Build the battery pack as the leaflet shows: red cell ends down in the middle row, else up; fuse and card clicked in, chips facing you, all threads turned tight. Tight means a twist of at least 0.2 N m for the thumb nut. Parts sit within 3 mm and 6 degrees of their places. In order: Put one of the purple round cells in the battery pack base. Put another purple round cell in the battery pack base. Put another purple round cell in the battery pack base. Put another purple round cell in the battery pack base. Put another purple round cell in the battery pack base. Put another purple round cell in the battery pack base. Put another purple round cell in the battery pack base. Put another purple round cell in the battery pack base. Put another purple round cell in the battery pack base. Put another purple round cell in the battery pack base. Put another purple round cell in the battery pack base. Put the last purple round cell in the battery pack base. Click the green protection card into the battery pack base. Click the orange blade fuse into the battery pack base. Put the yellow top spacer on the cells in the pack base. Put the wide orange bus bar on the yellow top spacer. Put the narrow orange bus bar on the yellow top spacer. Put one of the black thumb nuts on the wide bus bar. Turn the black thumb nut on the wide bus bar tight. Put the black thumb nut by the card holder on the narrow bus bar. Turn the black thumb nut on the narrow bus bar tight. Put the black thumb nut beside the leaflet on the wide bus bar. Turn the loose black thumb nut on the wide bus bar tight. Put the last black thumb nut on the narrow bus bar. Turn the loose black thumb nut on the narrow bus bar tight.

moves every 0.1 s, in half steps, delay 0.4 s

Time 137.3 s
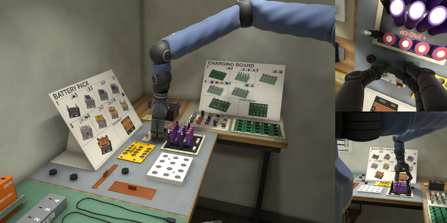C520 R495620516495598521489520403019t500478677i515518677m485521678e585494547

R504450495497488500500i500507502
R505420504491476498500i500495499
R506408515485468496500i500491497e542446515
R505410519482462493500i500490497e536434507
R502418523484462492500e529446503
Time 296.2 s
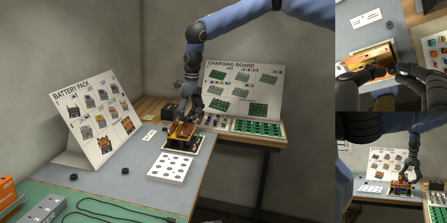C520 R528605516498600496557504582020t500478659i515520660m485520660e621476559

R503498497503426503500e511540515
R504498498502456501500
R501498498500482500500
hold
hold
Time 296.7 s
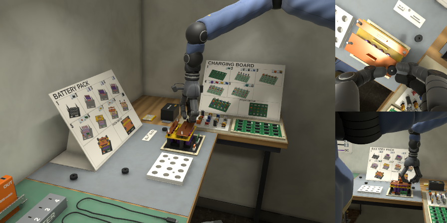C520 R528605516499600496468504595020t500478659i515520660m485520660e621477560

R503498497500510500500t500504500i500497500m500497500
R501498498500520500500t500505500i500495500m500495500
R501496498500536500500t500505500m500495500
R500496497500554497500t500499500i500495500m500495500
R500498497498574496500t500499499i500500501m500499499
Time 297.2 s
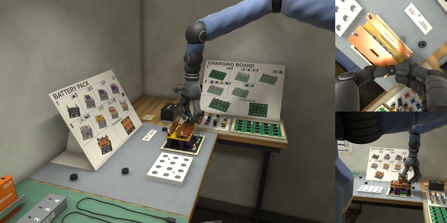C520 R528605516499600495463504593018t500479659i515520660m485520660e622479560

R500498497498590496500t500501498i500499499m500498498
R500498497498598496500t500504498i500498499m500496498e502516504
R500498497498600496500t500505498i500497498m500495498
R500496497498600496500
R500498497498600496500t500506498i500496498m500494497e505512504
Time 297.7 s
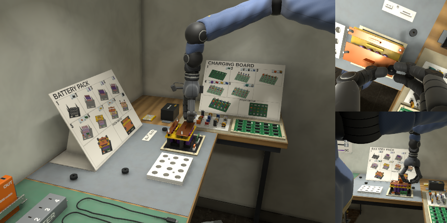C520 R528605516499600496518505598013t500481658i515515660m485517661e622482561

R501498498500600497500
R501498498498600496500i500495498m500493497
R501498498498600496500e500516503
R501498498498598496500
R501498498498600496500e503510503
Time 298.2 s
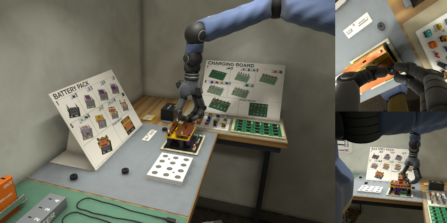C520 R528605516498600496589503545013t500482659i515516660m485517661e623485562

R501498498498600496500
R501498498498600496500
R501498498497598495500e505510504
R501498498497600495500
R503498497498598496500
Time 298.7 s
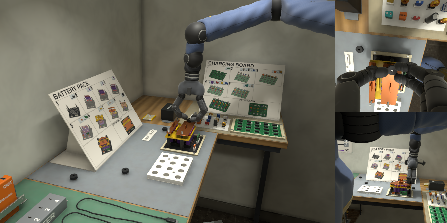C520 R528605517498600496590500456013t500482658i515516661m485517662e623488562

R503498497498596496500e503512503
R503498497498596496500
R503498497498596496500
R503498497497594497500e506512502
R503498497497594497500
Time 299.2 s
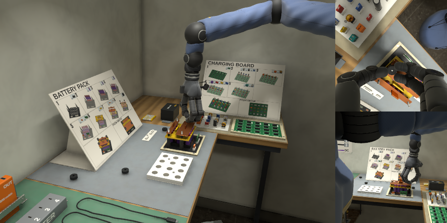C520 R528605517499600496520496402013t500482658i515516661m485518662e624490563

R501498496498596496500
R501498496498596496500e497510500
R501498496497594497500
R500498497497594497500
R500500497495596496500e500512500
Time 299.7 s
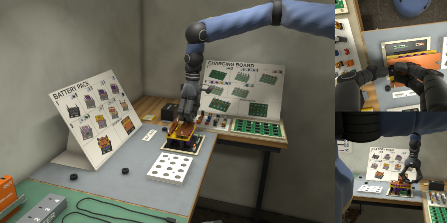C520 R529605517498600496445496417013t500482658i515516661m485518662e625492563

R500500497498596496500
R500498497498596496500
R500498497497594497500e504508501
R500500497497586497500e501486498
R501500498500574497500e497482497
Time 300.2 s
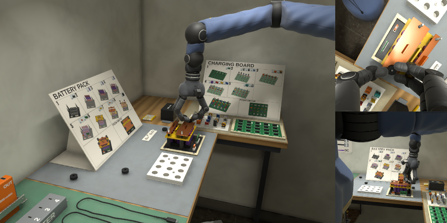C520 R529605516499600496400499499013t500482658i515516661m485517661e625495564

R501498498500548497500
hold
hold
R503498500500492503500t500505498m500494497
R503498500500482503500t500502499i500498499m500498499
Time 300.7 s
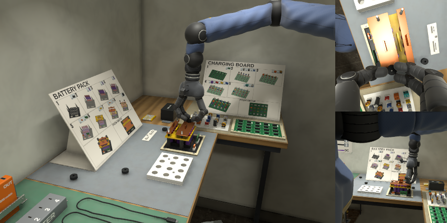C520 R529605516499600496423502564013t500481659i515515661m485517661e624493563

R503498500502464501500t500499500i500501500m500501500
R503498500502444501500t500498500i500502500m500502500e500494500
R503496500502424504500t500496500i500503500m500504500
R503494500502412504500i500503500
R503494500502406504500t500499500i500503500e501492498
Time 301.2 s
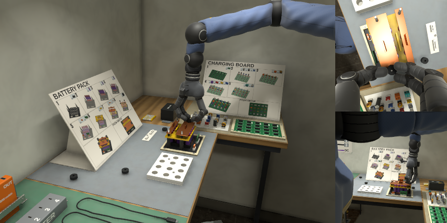C520 R529606516499600496416501555013t500481659i515516661m485517661e625493563

R501494498502404504500
R501496498505402504500
R500496497505404504500e494492498
R498498499502404504500i500500499m500500499
R500496500502404504500e497492497
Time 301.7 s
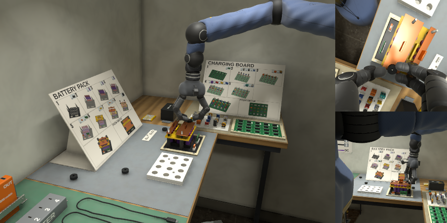C520 R529605517498600495401498487020t500478659i515520661m485520661e625491563

R501498498502404504500
R500496497502404504500e498492499
R500500497502406504500
R500498497503410505500
R500498497503420503500e496494499
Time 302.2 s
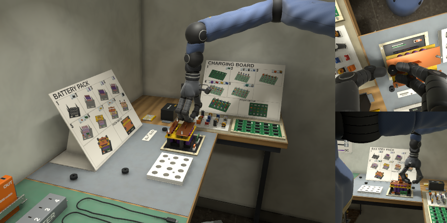C520 R529605517498600496456495410020t500478659i515520660m485520660e624488563

R500498497503442503500
R500498497502474501500
hold
R501496498500500500500
hold
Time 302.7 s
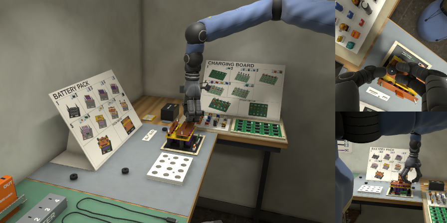C520 R528605517499600496526496404020t500478659i515520660m485520660e624487562

hold
R501496498500508500500t500505500i500495500m500495500
R501496498500518500500
R503498497498536499500t500505500i500495500m500495500
R503498497500554497500t500504500i500499500m500500499e502504501
R503498497500568497500t500500499i500499499m500498499
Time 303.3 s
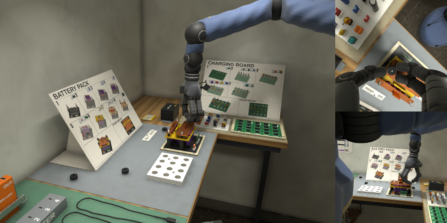C520 R528606517499600496532496405019t500478659i515520660m485520660e623486562

R503498497498576496500t500502498i500497498m500496498
R503498497497578497500t500504496i500495497m500494497e502512501
R503498497500578497500t500504497m500495498
R503498497500578497500
R501498498498578496500i500496498e505510504
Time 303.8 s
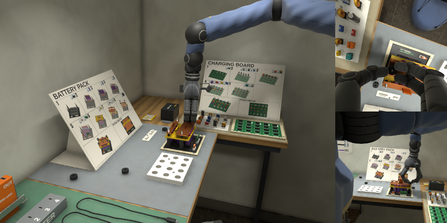C520 R529606517499600496479496402013t500482659i515516660m485518660e624488563

R501498498497580497500
R501498498498578496500e503506503
R501498498498578496500
R501498498498578496500
R503498497500580497500e503510503
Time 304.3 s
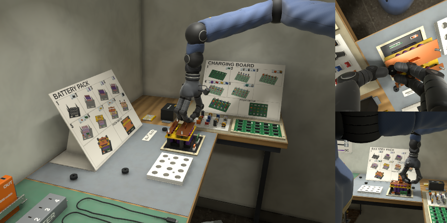C520 R529606516498600496419496441012t500482658i515516660m485517660e625490563

R503498497500580497500
R501498498498580496500
R501498498497576497500e506508502
R501498498498574499500
R501498498500568497500
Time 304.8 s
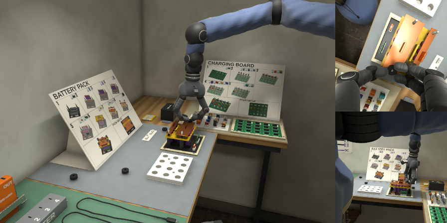C520 R529606516499600496400499503012t500482658i515516660m485517660e624491563

R501498498498542499500
R501498498498516499500
hold
R501496498500500500500
hold
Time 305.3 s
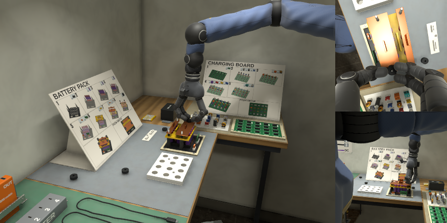C520 R529606516498600496424501565013t500481658i515515660m485517660e625493563

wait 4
R501496498500492500500t500502499i500498499m500498499
R504498498502482501500t500499500i500501500m500501500
R504498498502464501500t500498500i500502500m500502500
R503498500502450501500t500497500i500503500m500503500
R501498498502450501500e500494500
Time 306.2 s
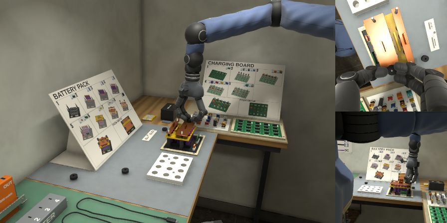C520 R529606516499600496424502565013t500481658i515515660m485517660e624493563

R501496498502454501500e495478496
R500496497503448503500i500502500e492470494
R500496497503442503500
R503498497502460501500
R501498498500484500500
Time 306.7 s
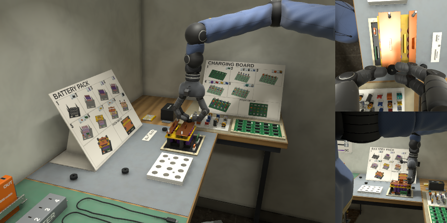C520 R529606516499600496406500533018t500479658i515518660m485519660e624491563

R501498498
hold
Rt500505500i500496500m500496500
Ri500495500m500495500
Rt500505500i500495500
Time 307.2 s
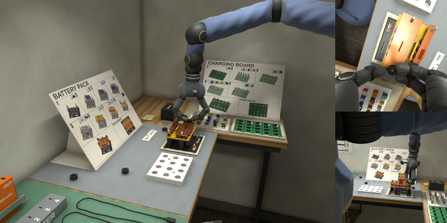C520 R529606516499600497400499501019t500478658i515520660m485520660e623489563

Rt500499500i500495500m500500501
Ri500494500m500500499
Ri500494499
Ri500493499
Ri500493499
hold
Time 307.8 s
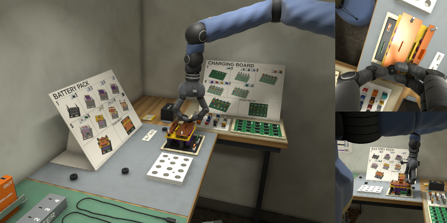C520 R529606516499600497400499501014t500480659i515516661m485517661e624489562

R504498498i500495498
Rt500504498i500495496m500498499
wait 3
Ri500494497
Rt500504498m500497499
Ri500493496
hold
Rt500505498i500492496m500496499
hold
R503496500500502500500t500506497m500495498
R503498500500508500500
R503498500500518500500t500507497i500490495m500494497
R503498500500528500500e498502499
R503498500500534500500
R503498500498536499500t500508496i500489494m500492497
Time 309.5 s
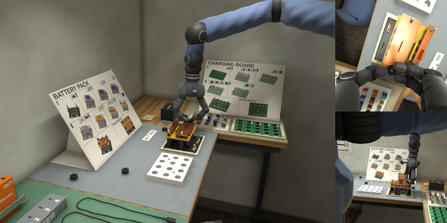C520 R529606516499600497400499502013t500481658i515514662m485517660e624489563

R503498500500538497500
R503498500501540498500t500509496m500491496
R503498497500538500500e500506500
R504498498498528499500t500510495i500489493
R503498500498520499500t500511495i500489493m500490495
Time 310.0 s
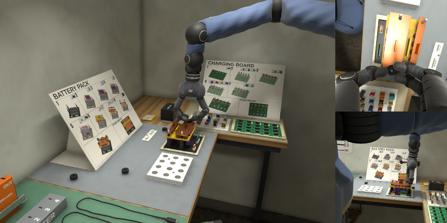C520 R529606516499600496404500529012t500481658i515514662m485517660e623489563

R503500500500516500500
R504500501500514500500t500512494m500488494
R504500501500514500500
R504500501500514500500t500513493i500490494m500487493
hold
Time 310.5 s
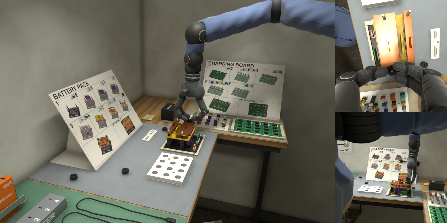C520 R528606516499600496414501551012t500481659i515512662m485518660e623489563

hold
R501496498500500500500
hold
Rt500514491m500486492
hold
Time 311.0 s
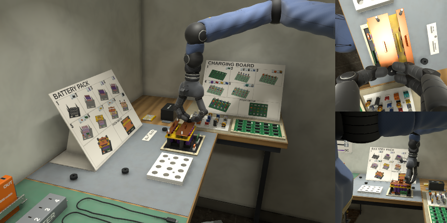C520 R528606516499600497419501559011t500481659i515511661m485518660e624490563

R501496498500500500500
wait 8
R501498498t500508496i500495498m500492496
R504498498500502500500t500501500i500499500m500499500
R506500499502504501500t500499500i500501500m500501500
Rt500497500i500503500m500503500
Rt500495500i500505500m500504500
Rt500497500
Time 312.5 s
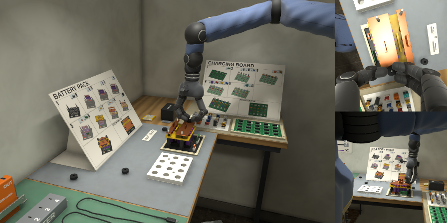C520 R528606516499600496419501559011t500481659i515511661m485518660e623490563

Ri500505501m500500499
Ri500505501m500499500
hold
hold
hold
hold
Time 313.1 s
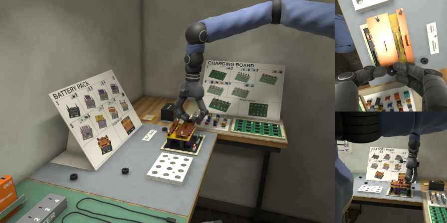C520 R529606516498600497420500560019t500477659i515515660m485521660e624490563

R503496500501490498500
R503498500500468500500i500502502
R502498501502450501500
R503498500502444501500i500504500e500496500
R503498497502444501500i500504499
R503498497502444501500i500504499
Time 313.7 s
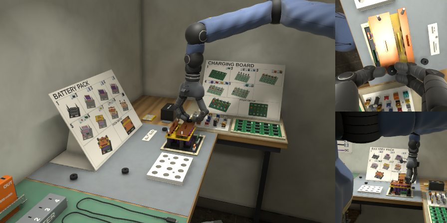C520 R529606516499600497414501551020t500477659i515518661m485521661e624490563

R501498498502454501500t500501500i500501499
R501498498502476501500i500499500
Ri500498500
Ri500498500
hold
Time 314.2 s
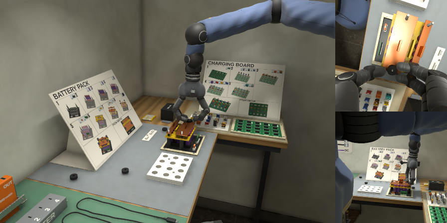C520 R529606516499600497400499504022t500477659i515522661m485521661e624490563

Rt500505500i500494500m500494500
hold
Ri500494499m500494499
Rt500499499i500499499m500494499
Rt500501498i500497498m500498499
Rt500507496i500493496m500494497
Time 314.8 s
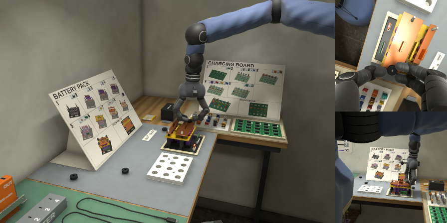C520 R529606516499600497400499501014t500481659i515517661m485517661e624490563

Rt500512493i500489494m500491494
R503496497t500513493i500488494m500489494
Rt500513493i500487494m500488494
Ri500487493
Rm500488493
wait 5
R501496498500504500500
R501496498498512499500e498498499
R503496497498520499500
R503496497500530500500
R501496498500536500500
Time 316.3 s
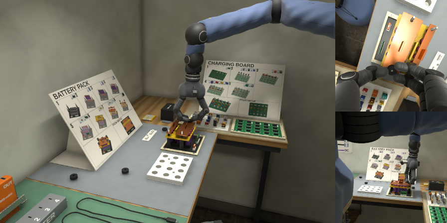C520 R529606516499600497400499502012t500482658i515517661m485515661e624490563

R501496498498538499500
R501498498498534499500
R501498498500526500500
R501498498501518498500
R501498498501514498500e496498499
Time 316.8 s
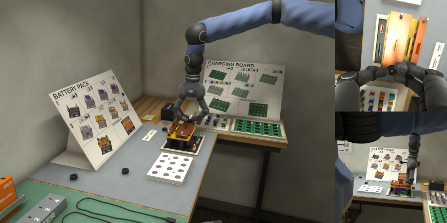C520 R529606516499600496404500528012t500482658i515516661m485516661e624490563

R501498498500496500500
Rm500486492
hold
hold
hold
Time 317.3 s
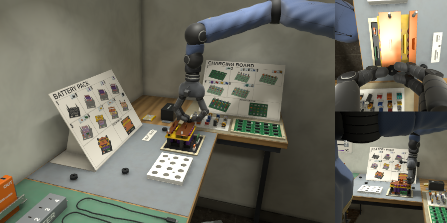C520 R529606516499600497408500539012t500482658i515516661m485516661e623490563

Rt500507496i500492496m500491495
Rt500501499i500499499m500498499
Rt500499500i500501500m500501500
Rt500497500i500503500m500503500
Rt500496500i500504500m500504500
Rt500494501i500507500m500507500
Rt500496500i500506499m500505499
Rt500498500i500503499
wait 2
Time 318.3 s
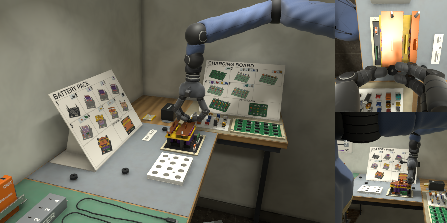C520 R529606516499600497407500538018t500479658i515519661m485519661e624490563

hold
Rm500499500
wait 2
R500490497
R498478499502494501500
R493470502502482501500
R482474509500462500500
R471482513501446498500
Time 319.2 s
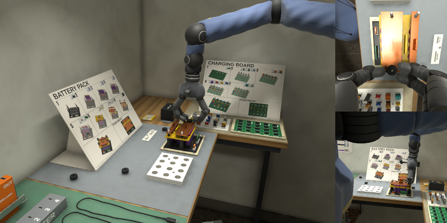C520 R529606516499600497407500538025t500476658i515523660m485522660e624490563

R466492516503436500500
R466498516503434500500e469490490
R469500516502434501500e471488488
R469500516502436501500
R469502516503436503500
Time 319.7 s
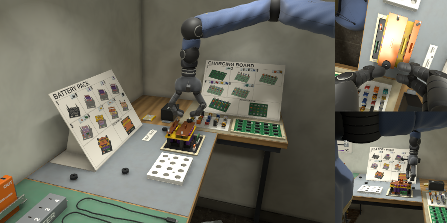C520 R523601519500600497400500501025t500476658i515523660m485522660e620487561

R469502516504436501500
R469502516504436501500e471490488
R466502516502434501500e469488487
R466502516502434501500e469492487
R469504516502436501500e473494488
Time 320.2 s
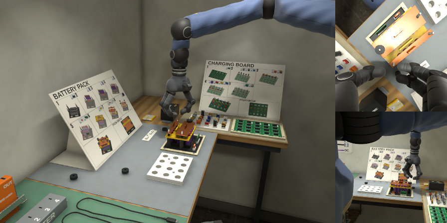C520 R514603524501600498417500444025t500476658i515523660m485522660e612485558

R469508516503436503500
R472518515503440503500
R474532512502448501500
R481542510500462503500
R489538504500478503500
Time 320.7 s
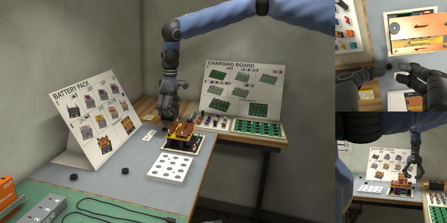C520 R505605529501600499464500407025t500476658i515523660m485522660e604482555

R498524499e491510498
R501510496502498501500
hold
hold
hold
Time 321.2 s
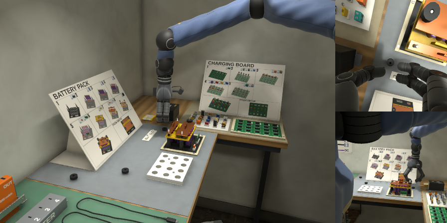C520 R501614532500600499493499400025t500476658i515523660m485522660e599485553

hold
hold
R501496498
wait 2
R504508501
R509518505
R509528505
R506530502
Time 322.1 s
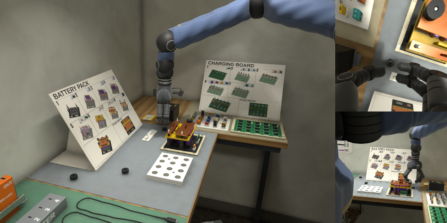C520 R501615532500600500494500400025t500476658i515523660m485522660e599484553

R504526498
R503516497
R501506498
hold
hold
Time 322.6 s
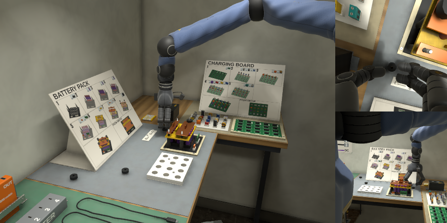C520 R502621533500600500494500400025t500476658i515523660m485522660e599488554

hold
Rt500505500i500495500m500495500
hold
Ri500495500m500495500
Rt500503500i500495500m500495500
Rt500503500i500495500m500495500
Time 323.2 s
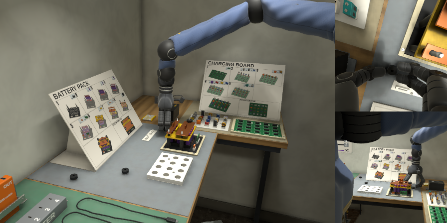C520 R502623533500600500494500400024t500476658i515523660m485522660e599489554

Rt500503500i500495500m500495500
Rt500500499i500499499m500500499
Rt500502498i500498498m500499498
Rt500504497i500497498m500498498
Ri500497498
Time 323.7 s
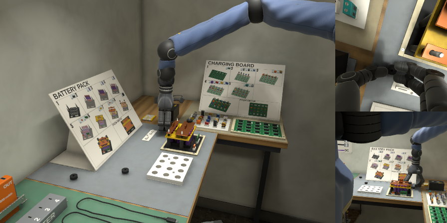C520 R502623533500600500494500400012t500481659i515516661m485515660e599489554

R501496496t500505498i500496498m500496499
hold
hold
R501496498
hold
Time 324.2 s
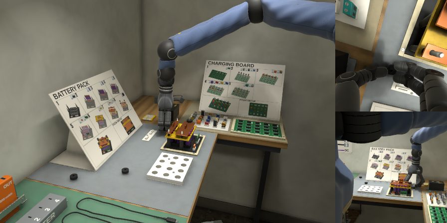C520 R502623533500600500494500400012t500481658i515516660m485515660e599489554

hold
R501486498
R501470498
R503446497500492500500e508472499
R505420494500482500500
R508414491500466500500
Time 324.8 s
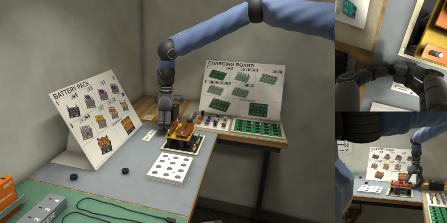C520 R502623533500600500494500400012t500481659i515516660m485515660e599489554

R511430491501452498500
R513456490501440498500
R512476489501434498500e504474495
R512486492501432498500e503484497
R512490489501430498500e506510505
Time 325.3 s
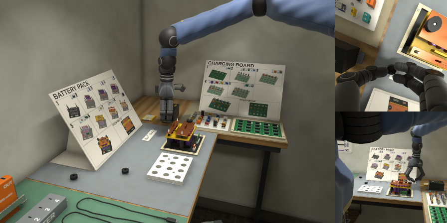C520 R503607532499600500512500401012t500481659i515516660m485515660e603479554

R515492489500432500500e509516508
R513494490500432500500
R512492489501432498500
R513492487501430498500
R513492487500430500500e504488498
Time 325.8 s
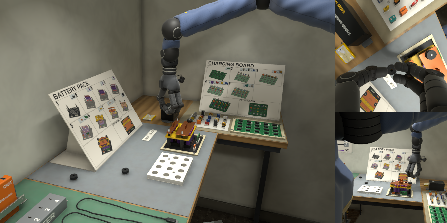C520 R506602530500600500568500426012t500481659i515516660m485515660e606477554

R513494490500432500500e509504505
R513492490502432501500e511518509
R513494490502432501500
R515494489500430500500
R513492487501430498500
